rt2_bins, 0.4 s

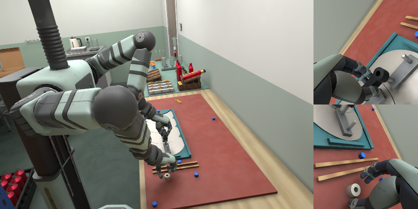R 405 -84 845, 0 0 -100, 77 64 0, 41, tips 13 12 105, 20 66 106, 6 66 105, -8 34 55. L 394 129 886, 2 2 -100, -99 -17 -3, 9, tips 13 -28 104, 20 -50 106, 5 -50 105, -9 -37 47. Base. Camera 466 -693 1434, -10 90 -43, 99 6 -10

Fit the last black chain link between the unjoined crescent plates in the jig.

0 128 128 128 128 128 128 123 128 128 128 128 128 128 128 128 128 128 128 128 129 128 111 128 127 126 255 128 128 128 128 128 128 128 128 128 128 128 128 128 128 128
